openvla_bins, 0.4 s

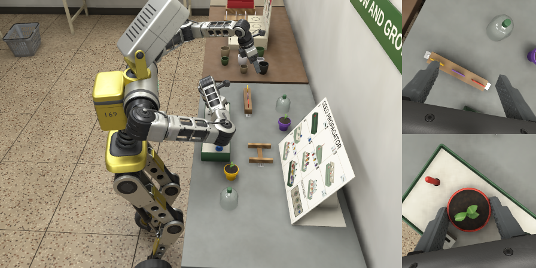R 88 -108 1637, 29 49 82, 73 45 -52, 57. L 255 -324 1643, 38 64 67, 22 64 -74, 80. Base. Camera 1065, -2 -75 -66

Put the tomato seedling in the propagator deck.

128 128 128 128 128 128 160 128 128 128 128 128 128 184 128 128 128
